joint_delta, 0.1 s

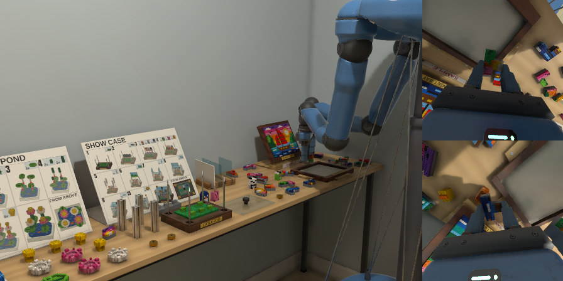R joints -3 15 94 0 -108 -59, 520 -192 85, 0 0 -100, -88 47 0, 39. L joints -35 12 98 0 -109 61, 429 -26 87, 1 0 -100, -45 89 0, 39. Torso joints 661. Base. Camera -747 1688 603, 71 -67 -21, -69 -73 0

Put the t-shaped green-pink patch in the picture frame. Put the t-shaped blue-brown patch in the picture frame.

R497500501498499502492 L502498503501500498492 B497472500
